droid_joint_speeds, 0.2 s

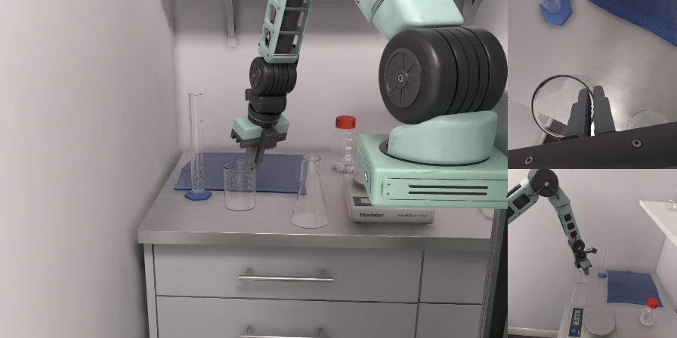R joints 63 46 4 114 2 0 -10, 491 -578 112, 21 -28 -94, -80 -60 0, 5. Torso joints 877. Camera 415 651 509, 5 -95 -31, -100 -6 0

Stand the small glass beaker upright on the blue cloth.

[0.17, 0.17, 0.01, -0.48, 0.01, 0.30, 0.02, 1.00, 0.000]
